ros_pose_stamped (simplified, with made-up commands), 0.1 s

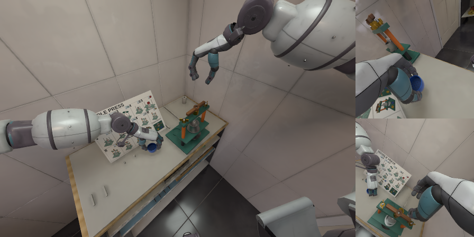R 573 -250 1288, 1 2 -100, 82 57 2, 42, tips 21 27 153, 34 89 155, 9 90 155. L 526 31 909, -2 2 -100, -1 100 2, 49, tips 22 -22 153, 34 -91 155, 9 -91 154. Base. Head -15 46. Camera 121 -21 1539, 67 -18 -72, -26 -97 0
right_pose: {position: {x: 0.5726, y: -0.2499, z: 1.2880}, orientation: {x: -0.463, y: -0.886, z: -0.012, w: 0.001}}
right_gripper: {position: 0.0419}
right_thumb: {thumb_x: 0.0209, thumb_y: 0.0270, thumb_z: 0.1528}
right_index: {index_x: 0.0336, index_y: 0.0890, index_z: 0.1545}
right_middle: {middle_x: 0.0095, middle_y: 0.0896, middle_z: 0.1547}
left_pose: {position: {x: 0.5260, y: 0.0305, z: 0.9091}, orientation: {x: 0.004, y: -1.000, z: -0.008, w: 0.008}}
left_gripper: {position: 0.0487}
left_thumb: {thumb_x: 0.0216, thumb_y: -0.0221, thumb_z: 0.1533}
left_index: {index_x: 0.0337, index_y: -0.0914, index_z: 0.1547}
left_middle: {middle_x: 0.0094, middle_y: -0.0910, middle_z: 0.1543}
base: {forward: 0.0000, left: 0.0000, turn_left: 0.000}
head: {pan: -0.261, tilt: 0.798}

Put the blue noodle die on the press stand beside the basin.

right_pose: {position: {x: 0.5723, y: -0.2500, z: 1.2873}, orientation: {x: -0.463, y: -0.886, z: -0.012, w: 0.001}}
right_gripper: {position: 0.0423}
right_thumb: {thumb_x: 0.0204, thumb_y: 0.0272, thumb_z: 0.1530}
right_index: {index_x: 0.0338, index_y: 0.0892, index_z: 0.1545}
right_middle: {middle_x: 0.0095, middle_y: 0.0902, middle_z: 0.1542}
left_pose: {position: {x: 0.5657, y: -0.0066, z: 0.9103}, orientation: {x: 0.073, y: -0.997, z: -0.007, w: 0.007}}
left_gripper: {position: 0.0342}
left_thumb: {thumb_x: 0.0225, thumb_y: -0.0370, thumb_z: 0.1512}
left_index: {index_x: 0.0334, index_y: -0.0842, index_z: 0.1538}
left_middle: {middle_x: 0.0092, middle_y: -0.0838, middle_z: 0.1525}
base: {forward: -0.0002, left: 0.0001, turn_left: 0.000}
